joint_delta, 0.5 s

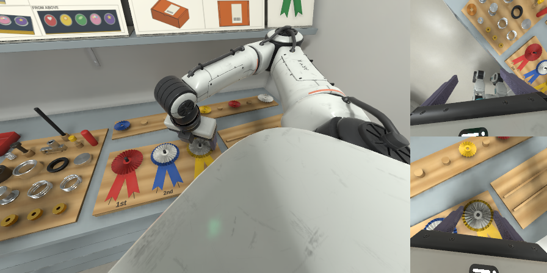R joints 107 59 -105 138 83 -104 149, 337 -311 46, 12 -39 -91, -95 -30 0, 91. L joints 132 44 -99 103 -55 103 -102, 382 198 248, 0 0 -100, 30 -95 0, 128. Torso joints 285. Base. Head -52 46. Camera 120 -63 415, 43 -55 -72, -78 -62 0

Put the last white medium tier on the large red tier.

R547683531521478468279500 B500500500 E500500
